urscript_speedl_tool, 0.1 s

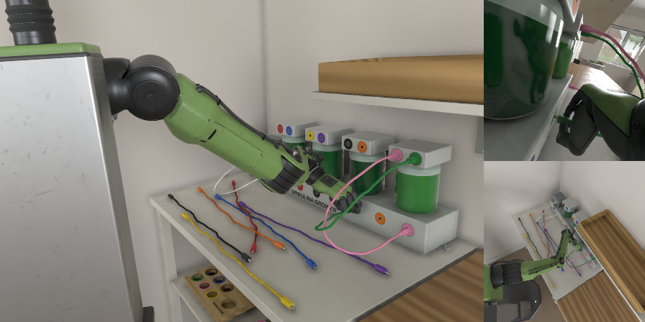R 292 466 979, 40 92 0, 51 -23 -83, 2, tips 18 34 107, 18 57 109, 7 45 63, -10 43 56. Base. Camera 508, -2 28 96, 100 6 0

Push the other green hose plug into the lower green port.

speedl(in_tool([0.021, -0.011, 0.007, 0.09, -0.05, 0.02]), a=5)
rq_move(255)
set_thumb([0.000, 0.000, 0.000])
set_index([0.000, 0.000, 0.000])
set_middle([0.000, 0.000, 0.000])
set_ring([0.000, 0.000, 0.000])
set_base([0.000, 0.000, 0.00])
